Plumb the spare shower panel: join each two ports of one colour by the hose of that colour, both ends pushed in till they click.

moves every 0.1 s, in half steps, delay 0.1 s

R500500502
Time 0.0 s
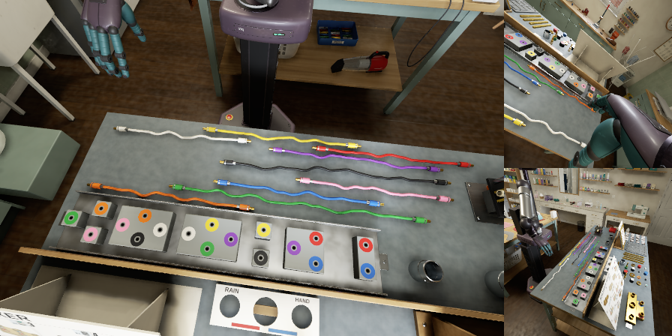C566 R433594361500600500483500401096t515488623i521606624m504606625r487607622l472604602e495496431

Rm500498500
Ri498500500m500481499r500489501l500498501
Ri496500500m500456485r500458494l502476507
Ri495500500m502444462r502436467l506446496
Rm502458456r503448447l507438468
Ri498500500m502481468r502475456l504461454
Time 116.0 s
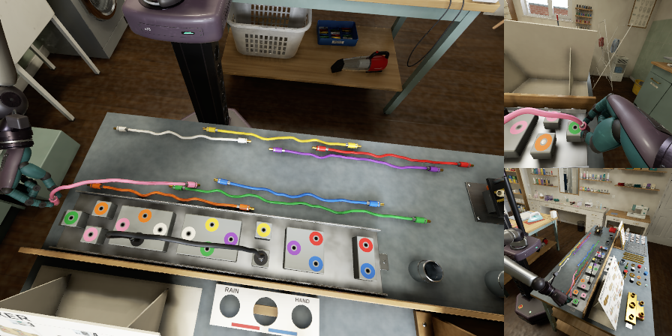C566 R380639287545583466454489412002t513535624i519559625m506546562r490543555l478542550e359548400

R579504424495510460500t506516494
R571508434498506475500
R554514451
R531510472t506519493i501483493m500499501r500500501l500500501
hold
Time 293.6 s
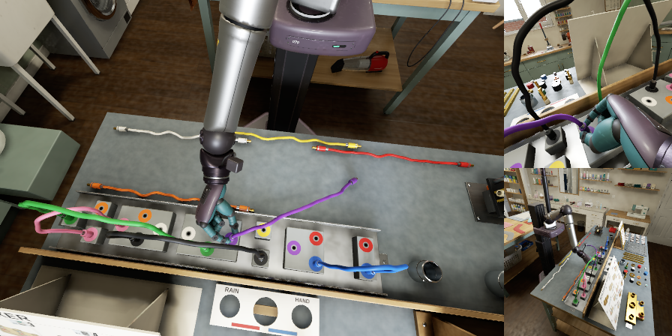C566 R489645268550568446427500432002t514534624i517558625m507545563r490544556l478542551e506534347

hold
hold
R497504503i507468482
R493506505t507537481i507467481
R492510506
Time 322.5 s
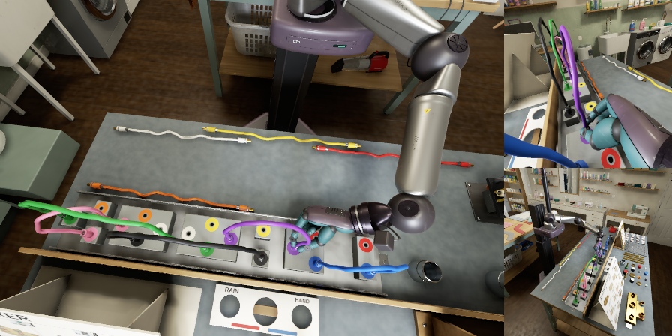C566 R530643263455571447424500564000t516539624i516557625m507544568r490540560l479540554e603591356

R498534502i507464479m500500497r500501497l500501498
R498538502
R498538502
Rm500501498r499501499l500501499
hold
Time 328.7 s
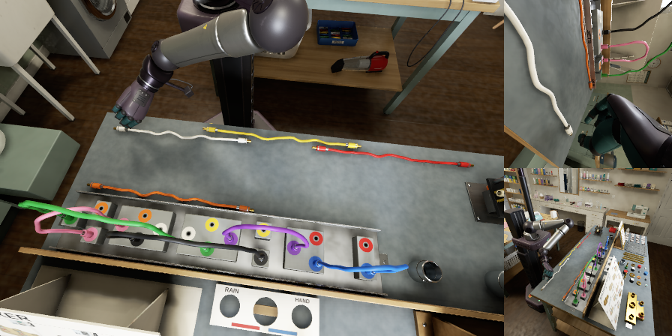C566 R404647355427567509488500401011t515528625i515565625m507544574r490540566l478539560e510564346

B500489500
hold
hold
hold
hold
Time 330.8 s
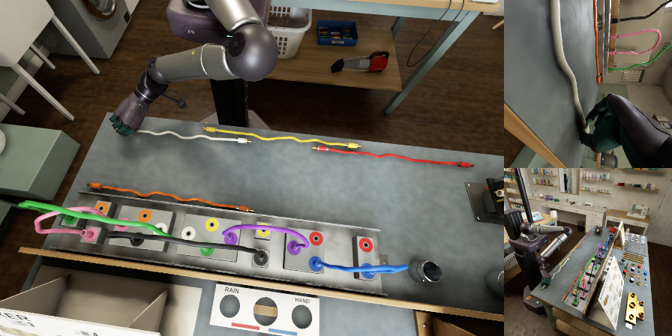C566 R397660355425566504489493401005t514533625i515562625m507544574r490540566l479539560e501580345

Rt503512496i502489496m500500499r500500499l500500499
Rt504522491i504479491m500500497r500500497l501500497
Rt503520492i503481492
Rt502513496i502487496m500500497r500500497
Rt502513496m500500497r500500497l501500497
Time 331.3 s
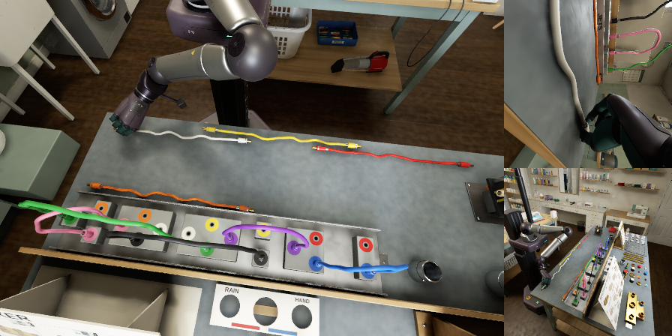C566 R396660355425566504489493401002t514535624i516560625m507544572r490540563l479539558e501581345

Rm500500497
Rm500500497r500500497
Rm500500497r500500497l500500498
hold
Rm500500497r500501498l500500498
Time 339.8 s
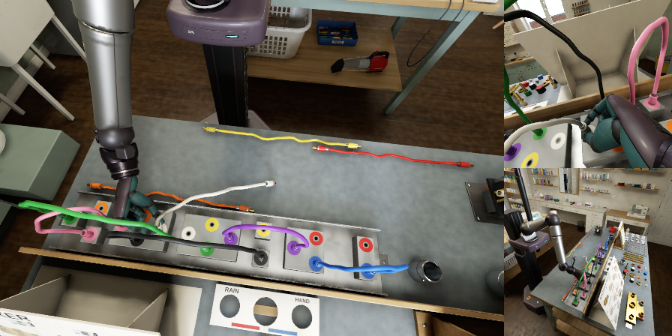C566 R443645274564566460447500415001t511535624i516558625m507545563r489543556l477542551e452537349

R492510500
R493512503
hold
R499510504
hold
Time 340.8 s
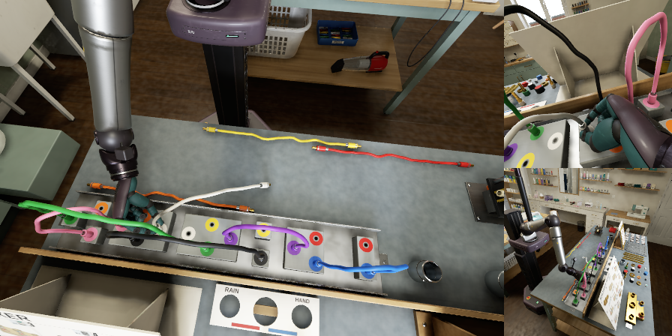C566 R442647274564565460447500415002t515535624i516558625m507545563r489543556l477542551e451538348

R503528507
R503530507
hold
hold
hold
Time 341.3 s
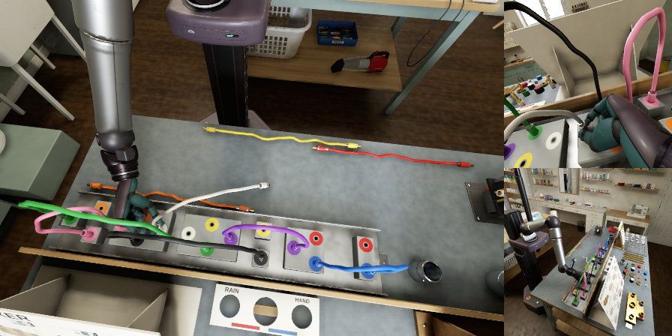C566 R441648274564565459447499415002t518535624i517558624m507545563r489543556l477542551e450540348

hold
R503524505
R502524502
hold
R503522503
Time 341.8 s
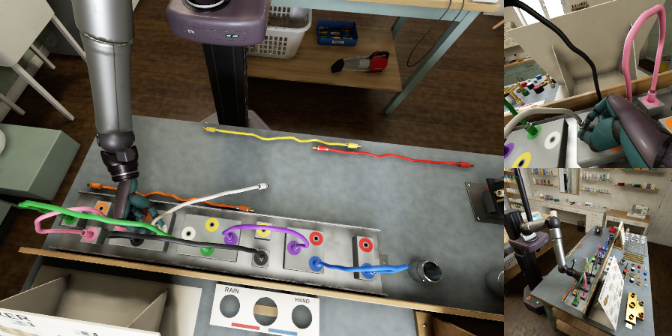C566 R441649274564565459447499415001t519535624i516558624m507545563r489543556l477542551e450541347

hold
hold
R503508503
R501500504t501530487i505474488
R501494504t500511497i501491497
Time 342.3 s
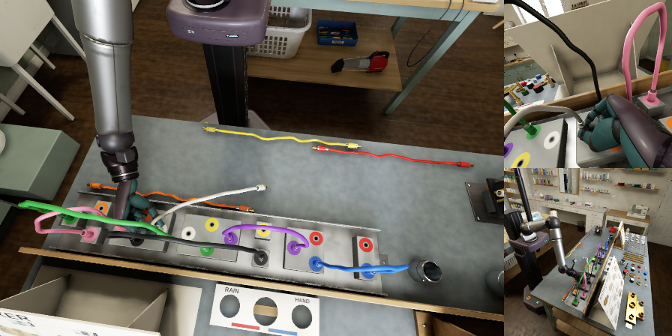C566 R441649274564565460447499415002t519535624i516558624m507545563r489543556l477542551e450541347

R499492504t500499500i500501500
Rt501497500i500503500
R497492505t501495500i500504500
R481488518t499490499i500509500m500499505r500498504l501498503
R467482538500504500500t497493499i499509500m500499504r500499504l501497504
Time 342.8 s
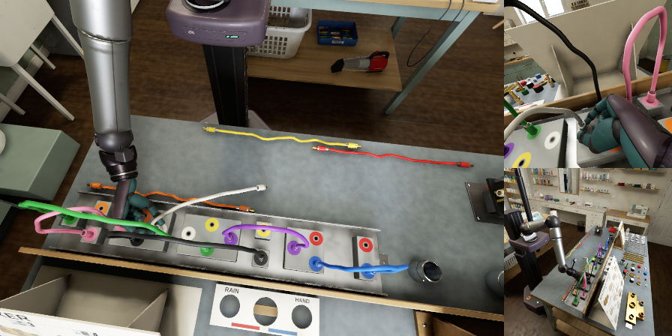C566 R441648274564566460447500415008t519530625i516562625m507545563r489543556l477542551e450539348

R474478568505518505500t497496500i500504501m499499508r501498507l501499504e514458518
R497476592509534512500m499499508l500500502e555436521
R533480598514548518500t499501500i500499500m499500506r500500504l501500502e604428522
R555486593520556521500t499501500r500500502l500500502e642436524
R568492581524562520500m500500501r500500502e676452530
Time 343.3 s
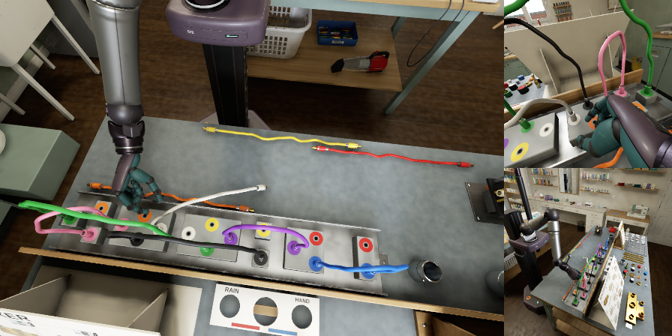C566 R439644289550572452431500428016t516525624i516568625m506543573r490541563l478540556e457529352

R570494571525564518500m500500501r500499502l500499503e700468542
R568494561525562514500t500509498i501491498m500500499r500500501l501499502e707488554
R565496550524558512500t500502500i500497500m500500501r500500501l501499502e712510567
R561494539522552509500t501512497i501489497m500500499r500500499l501500500
R559498530521548505500t500497501i499503501m500500501r500500501l500500501
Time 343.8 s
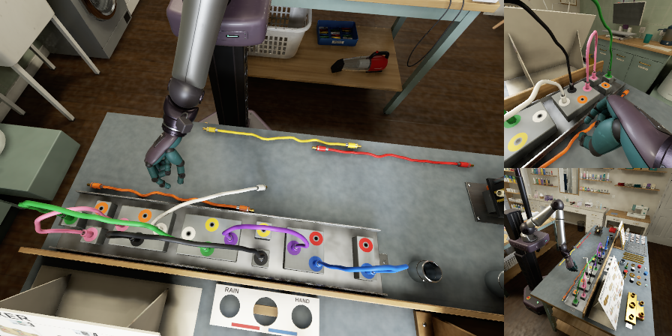C566 R451643303518585451406500466008t515530624i516564625m506543574r490540566l479539559e497523361

R561496520520546503500t501512497i501489497m500500499r500500499l500500499
R569492514522548501500t499496501i499504501m500500501r500500501l500500501e704666621
R578488510524554501500t499495501i499504501e657666612
R579486512527560500500e595636577
R577488512529564498500
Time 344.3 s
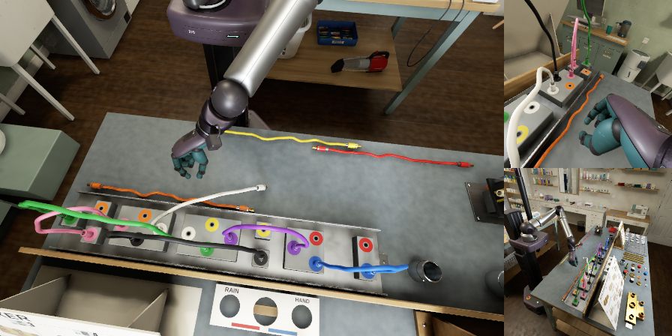C566 R465643307501593464400502502008t515531624i515563625m506543574r490540566l479539560e540547383

R580490510530566497500
R581492506530566493500
R581492504529566490500
R582492500526564485500
R587492495524564483500
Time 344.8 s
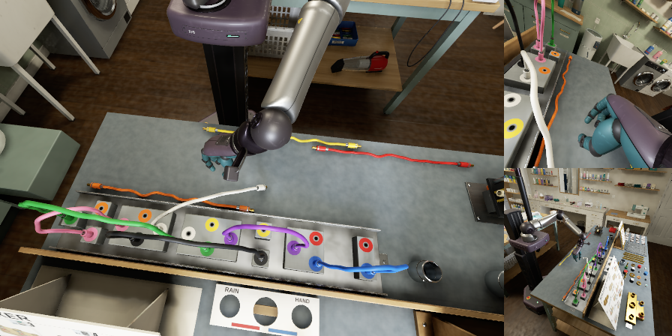C566 R481641310493599486413501549011t515528624i515565625m506543574r490540566l479539560e544560384

R591492488523564479500
R593496478521562478500
R592498468519560478500
R579510467515546481500e438528430
R557522474
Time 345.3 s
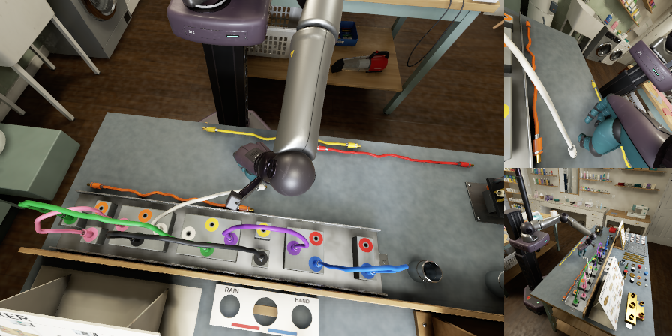C566 R502641306504600503444500583011t515528624i515565625m506543574r490540566l479539560e532561368

R534526487504510493500
R517518496
hold
hold
hold
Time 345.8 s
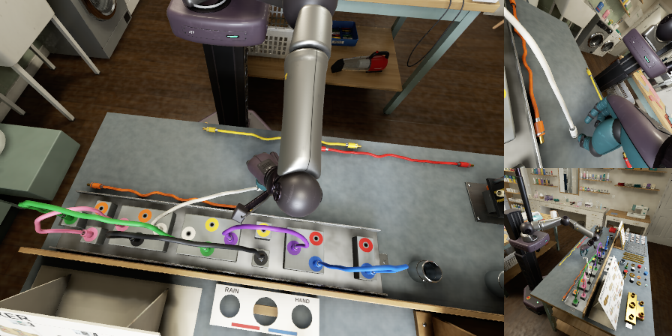C566 R508645303509600505451500587011t515528624i515565625m506543574r490540566l479539560e527565362

R498524502500506502500
R496546499499512504500
R496558499
R496550501
R498532502498502500500
hold
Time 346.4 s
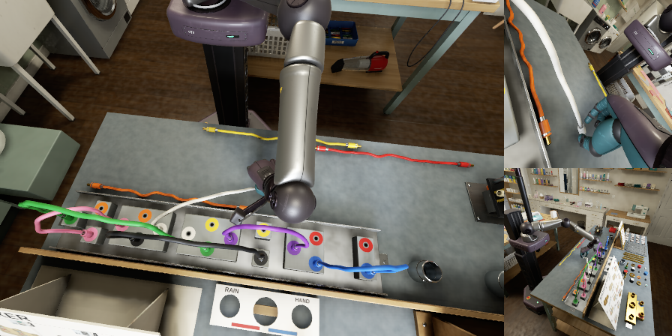C566 R508653303507600504455499589011t515528624i515565625m506543574r490540566l479539560e525570359

hold
hold
Rt500505500i500496500
hold
Rt500505500
Rt500504500i500496500
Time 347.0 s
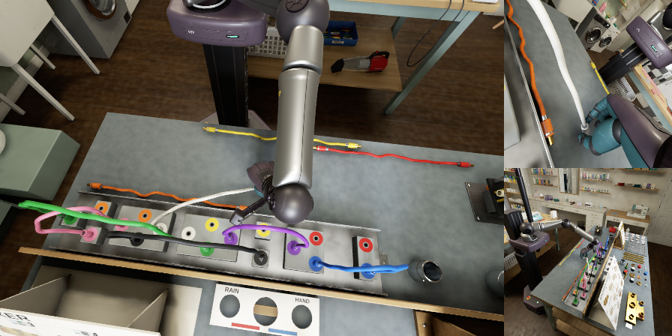C566 R507655303507600504456500590007t515531624i515563625m506543574r490540566l479539560e525571359

Rt500504500i500496500
Rt500501500i500499500
Rt501511496i502489496m500500498r500500498l500500499
Rt503522491i504478491m500500497r500500497l501500497
Rt504529486i506472486m500500497
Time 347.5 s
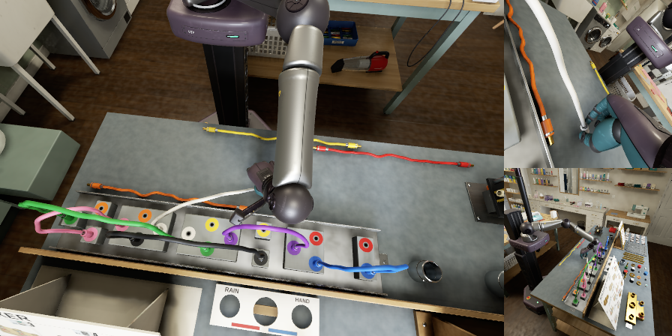C566 R507655303507600504456500590003t515533624i516560625m506543574r490540566l479539560e525571359

Ri505473487m500500497r500500497l501501497
Rt503528487i505472486m500500497r500500497l501500497
Rt503528488m500500497
Ri505472486m500500497r500500497l500500498
hold
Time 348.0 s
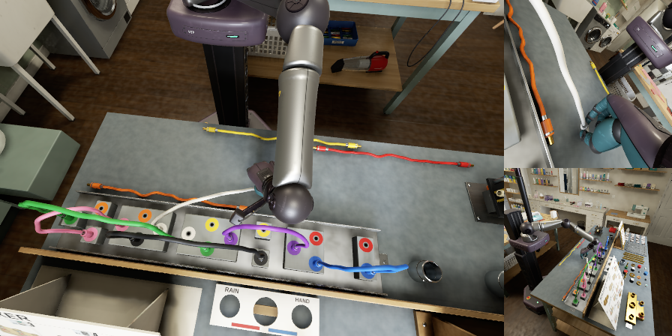C566 R507655303507600504456500590001t515535623i517559625m506544569r490540561l480539555e525571359

Rm500500497r500500497l500500498
hold
Rt505528488m500500497r500501498l500501498
hold
R497494503
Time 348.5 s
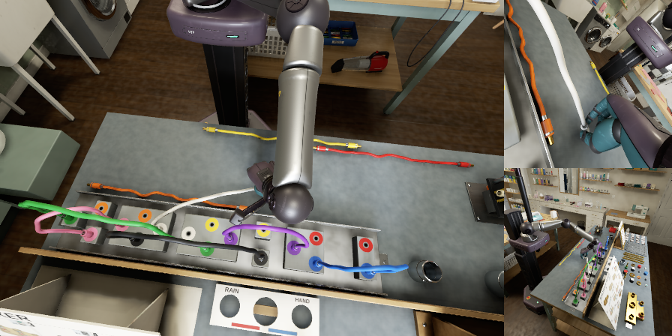C566 R507655303507600504456500590001t514535623i516559625m506544565r491540558l479539552e525571359

R493476503498498502500t504526489i505474488m500501498r499501499l500501499
R482456498496496507500t504525489i505475488
R455446490490492518500t504525490i505475489r499501499l500501499
R426448483485488529500i505476489r500502499e520492519
R410458481479486538500t503524490e529506525
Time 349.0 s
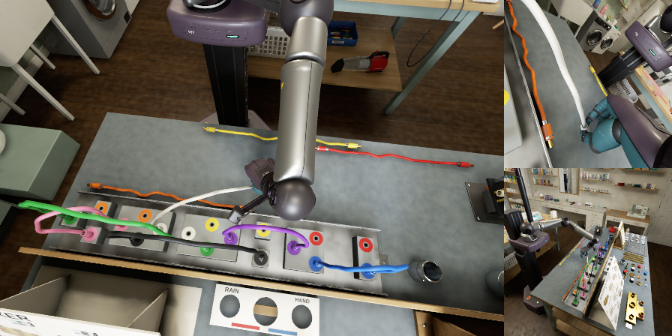C566 R504650302503600501454500589002t515535624i516559625m506545563r490542557l478541551e526568361

R404468480476484542500e534518532
R406476480474484541500
R408478481472482541500
R408480479472482541500
R411480476470482540500
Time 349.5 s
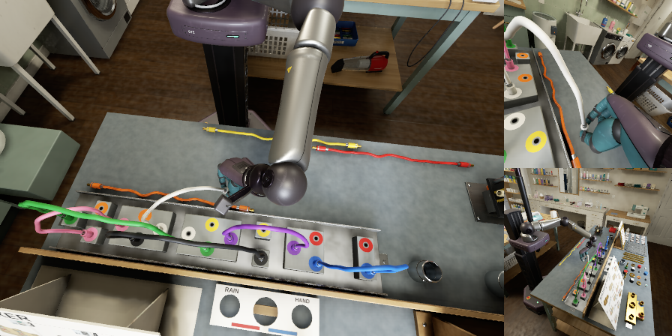C566 R484643296476595483444501583002t515535624i516559625m506545563r490543556l478542551e533571367

R413482459470484540500
R421486441469484538500
R439492418474486533500e473566475
R460498407480488524500e455558457
R477506415e445544453
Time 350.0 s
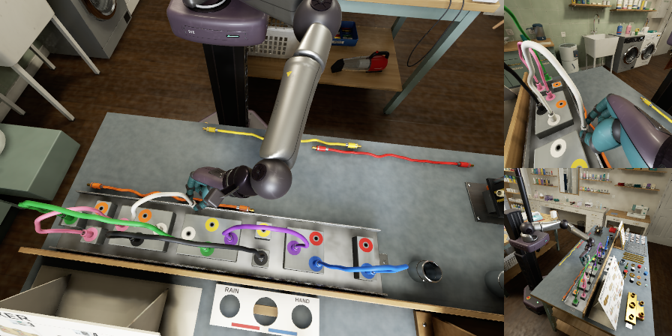C566 R465639285454579459434500575002t515535624i516559625m506545563r490543556l478542551e534581369

R488512438t504523491i505477490e450526458
R493510468e467512472
R497506487498500500500
hold
hold
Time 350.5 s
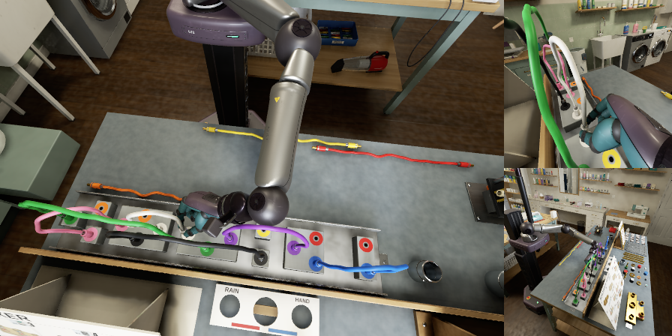C566 R462641271450574454432500573002t516535624i516559625m506545563r490543556l478542551e525587361

hold
R497500503503498495500
R495502503508498492500
R495504503511500488500
R494506501511500488500
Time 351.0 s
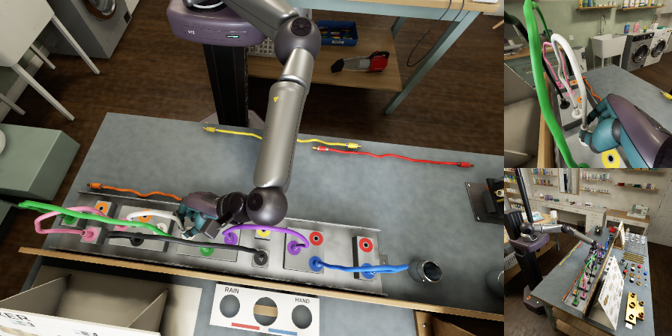C566 R462641272453576456431500573002t516535624i516559625m506545563r490543556l478542551e525586361

R496508501509500490500
R498510502
R500510502
R497510503
R497508503
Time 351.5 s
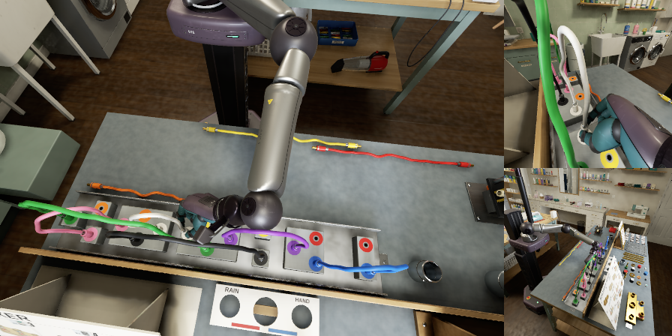C566 R462644271457581459431500573002t516535624i516559625m506545563r490543556l478542551e522584358

R497506503
hold
Rt501524491
hold
hold
R500506500
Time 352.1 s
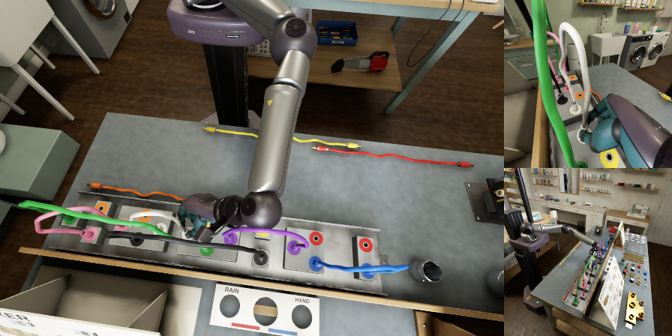C566 R462645272457581459431500573002t516535624i516559625m506545563r490543556l478542551e522585358

R501510496
R501514496
R500514498500500500500
R500514500
hold
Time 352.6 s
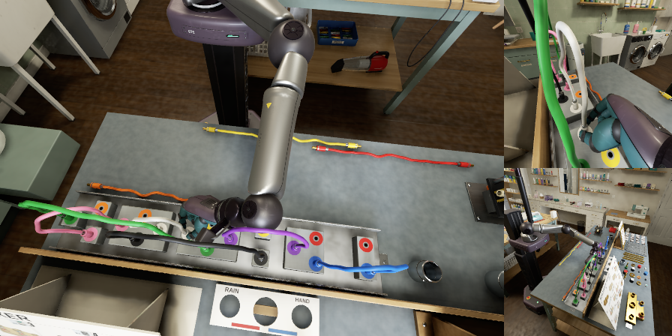C566 R463646271457580459432500573002t516535624i516559625m506545563r490543556l478542551e521586358

hold
hold
R500512502t503533483i507468483
R500518502t503535482i507466481
R500522500t503536481
R500526500t503535482
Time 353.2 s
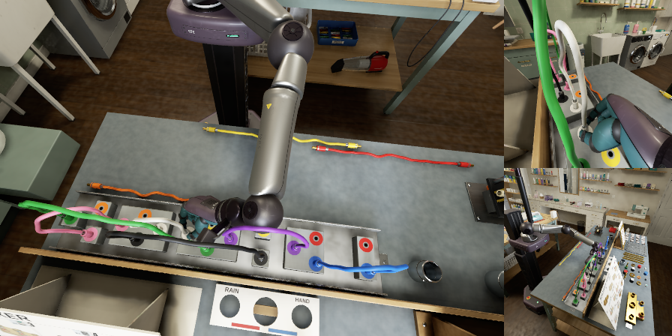C566 R463646271456580459432500573001t516535624i516559625m506545563r490543556l478542551e521586358

R500530500
R500532502
R500526500
hold
hold
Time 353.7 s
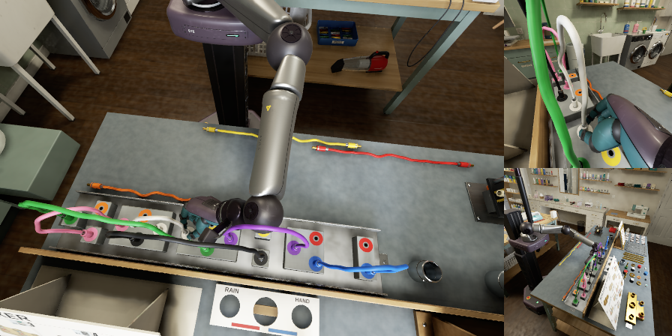C566 R463648271456580459432500573001t517536624i516559625m506545563r490543556l478542551e521588357

hold
R498512500
R498500502t502527488i505473487
R498494502t500510497i501490497
R499490504t500499500i500501500
R499490504t501497500i501503500
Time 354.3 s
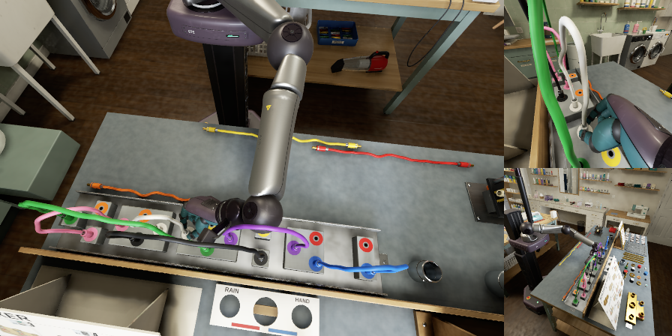C566 R463647271456580459432500573002t516535624i516560625m506545563r490543556l478542551e521587358

R501492506t501496500i500504500
R514488522t500491500i500508500m500499505r500498504l500499504
R522484540t499492500i499506500m500499506r500499503l500499503
R497482565503494497500t498495500i499503500m500500506r500498507l501498506
R457484580508486494500m500500506r500500504l500500503e558474550
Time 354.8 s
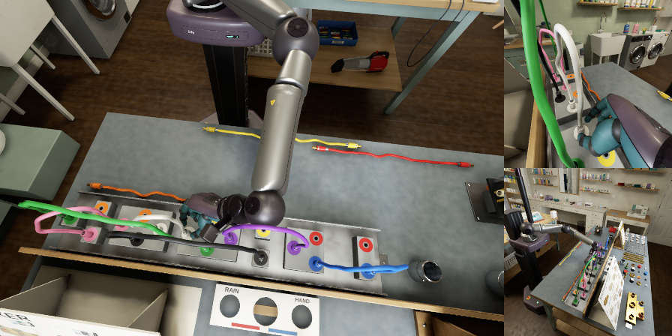C566 R465646274457580459431500573014t516527624i516568625m506544566r490542559l478541553e525585360

R407490581513474489500m500500505r500500504l500500503e542464538
R374498574518466486500m500499504r500500502l500500502
R356502563522460485500m500500502r500500502
R349504560524456485500t500504500i500496500m500500502r500499503l501499502
R351504558528454486500r500499502
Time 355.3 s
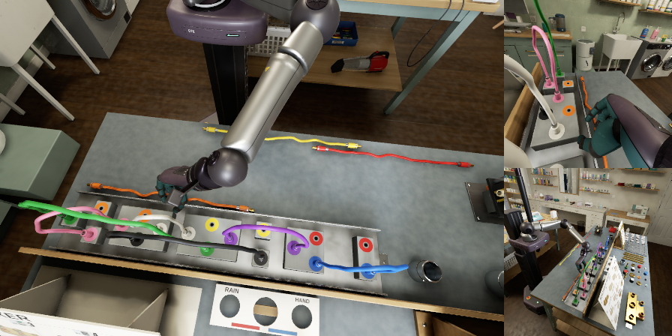C566 R447644289472587461419500558015t515525624i515568625m507543573r490541564l478540558e532576366

R351504558528452486500t500504500i500496500
R352506556529454488500t500503500i500496500
R354504555527456492500t500503500i500496500
R363506553524462493500t500503500i500495500
R376506547519468496500t500503500i501495500
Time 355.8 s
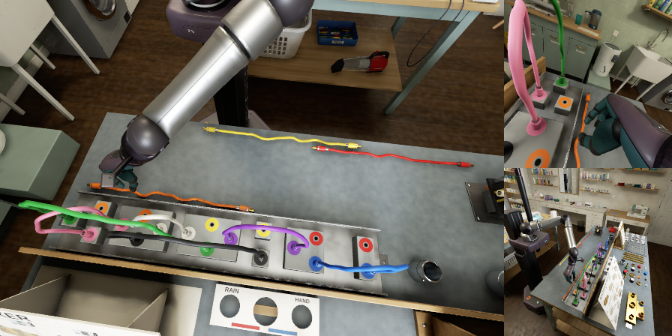C566 R415646301493596474404500527007t515530624i515563625m507543574r490540566l479539559e511555352

R403508539513480497500t500503500i501495500
R430510527506488499500t500503500i501495500
R461508516t499503500i500495500
Rt499503500i500495500
Rt500504501i501495500
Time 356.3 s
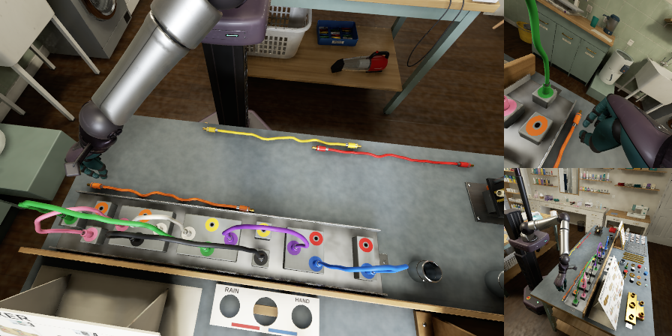C566 R396648309498598482401500512000t515535624i516555626m507543575r490540566l479539559e490545346

Rt500504500
Rt501504499i501494498m500500499
Rt502517493i503482492m500500497r500500498l500500499
R498504489t504529486i506470484r500500497l500500497
R496512474t503523490i505478489m500500497l501500497
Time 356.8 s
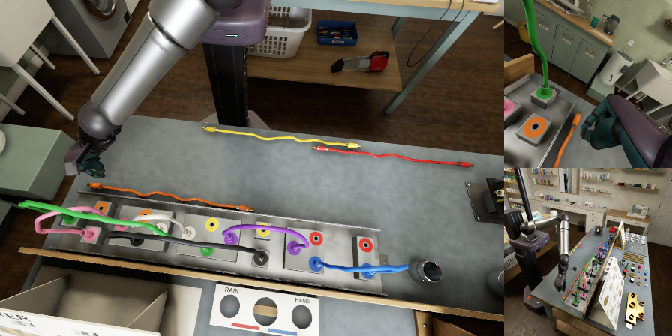C566 R395648309498598482401500512000t515539624i517549625m507543573r490540565l479539559e489546346

R495526460t502513495i502487494m500500497r500500497l501501497e499552485
R495538458t502504499i501497499m500500497r500500497l501501498
R497542470t501501499i499500499m500500497r500500497l500500498
R497540487500500500500t500500499i495501500m500500497r500500497l500500498
R498532498r500501498l500501499
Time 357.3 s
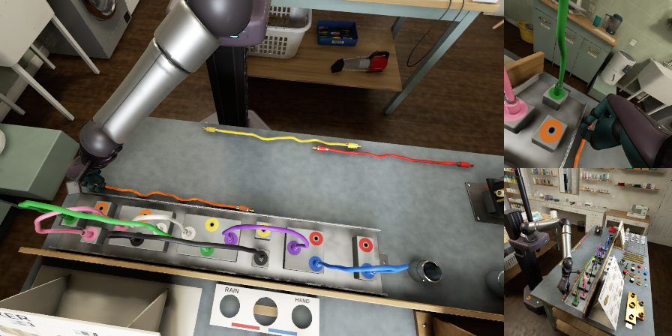C566 R394655301498598483401500512000t514539624i518550625m507543568r490540561l479540554e489555343

R499522504m500501499
R500512510r499501500
R501506521m500500501r499501501l500500501
R502502527
R502500527t503516495i503484493m500500501r500500501
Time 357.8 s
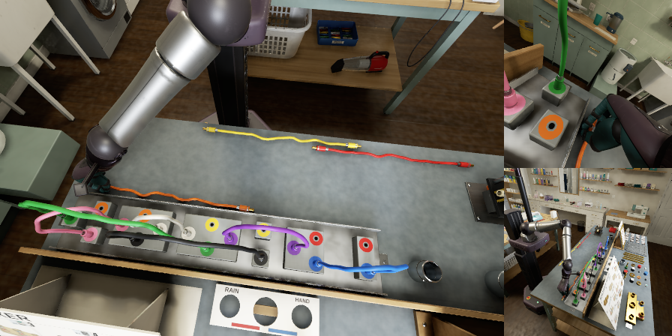C566 R395659303498598483401500512000t514538623i517550625m507544567r490541560l479541554e488558343

R502500519t505529486i506471483r500500499
Rt506535481i508465477m500501498r500501498l500500498
Rt507534481m500500497r500501497l500501498
Rm500500497l500501498
Rt510525486i505479484m500500497r500501498l500501498
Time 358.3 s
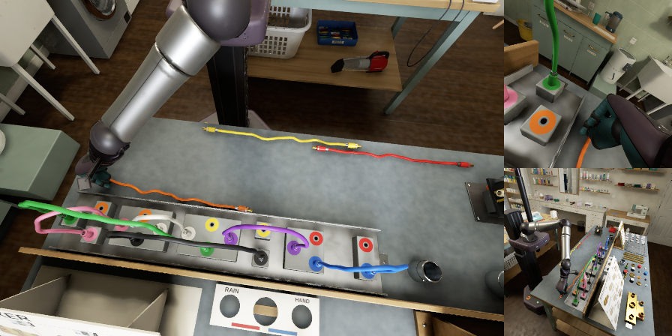C566 R395659306498598483401500512000t510553617i520531616m507544565r490542558l478541553e488556343

R498494502t509518491i503487491
R497472503t508508497i501498498m500499501r500500501l501499501
R495450505502498500500t506487505i497519507m500498504l501497503
R495446505510484500500t505473507i496532508m500499508r500498505l501498507
R493458505521468499500t504472508i496534509m500500504r500499504
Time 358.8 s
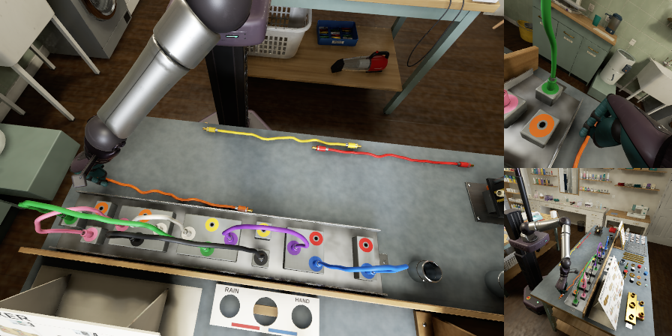C566 R395654306498599483401500511000t510552617i520535617m506544567r490542558l479540553e489553344

R493474503531454501500t502477506m500500506l500500504
R494484501534446502500t504487503m500500502r500500502l500500502
R498490498537444507500m500500502r500500502
R498492498537442509500m500500501r500500502
R500494498536442512500t501500500r500500502
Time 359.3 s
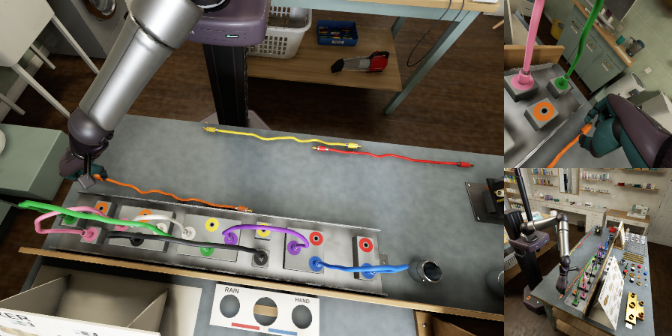C566 R394650307498600507403499475013t513527624i516567626m507544573r490541563l478539559e483544345

R500494500536442514500i499500500
R502496502533442518500
R502496502532442522500r500499501
R503496503530442523500
R503496503527442527500
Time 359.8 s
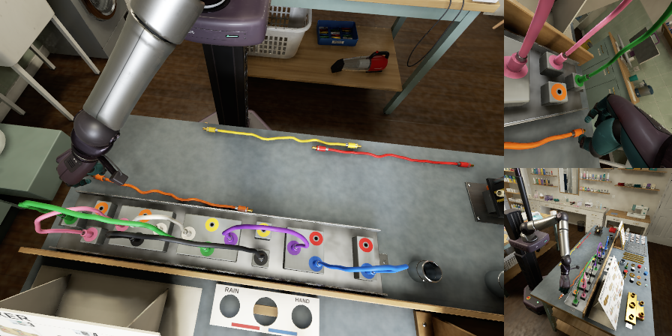C566 R393648307477594527423499436013t514527624i515567626m507543574r490541565l478539559e483542346

R503496505524442528500t501501501
R503498507521442532500
R505498507519442533500t501501500
R504498509517442535500
R502498511513444534500
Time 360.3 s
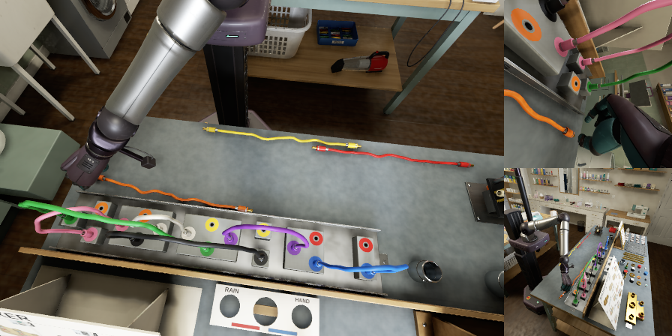C566 R393647308445580525458499409012t515528625i515567626m507543574r490540566l478539559e491546346

R499500512511450531500
R493510515505466522500
R488520516503482513500
R489520514
hold
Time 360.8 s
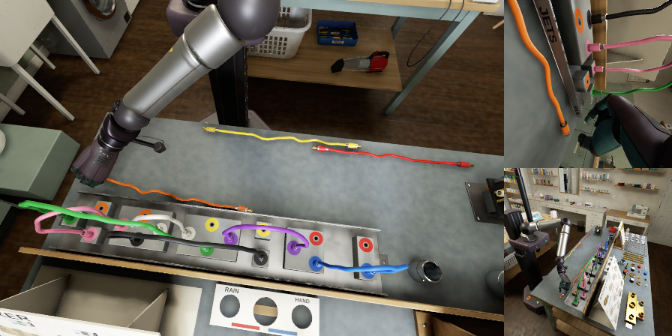C566 R391649310426567511485500401012t515528624i515567626m507543574r490540566l478539559e500558346

hold
hold
R497510503496506499500
R496522507492510500500
R496536507489516502500
R498542508489518502500
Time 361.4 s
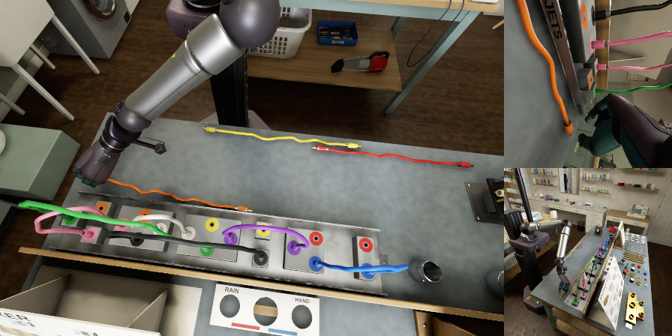C566 R391651311426567512483498402012t515528624i515567626m507543574r490540566l478539559e500563346

R499542506491514502500
R499536506
R497524503
hold
hold
